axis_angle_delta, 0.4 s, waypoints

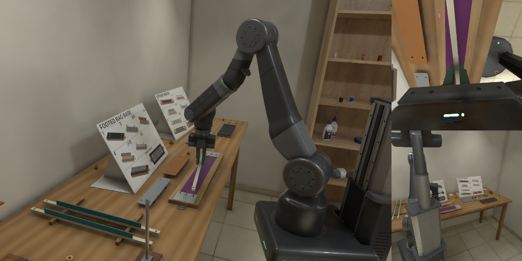R 374 -324 91, 0 0 -100, -99 12 0, 11. Base. Camera 407 722 571, 0 -95 -31, -100 -2 6

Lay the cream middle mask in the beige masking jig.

position: -0.8 -4.4 -2.9; rotation: -0.01 0.02 -1.00 8.4; gripper: 0.0
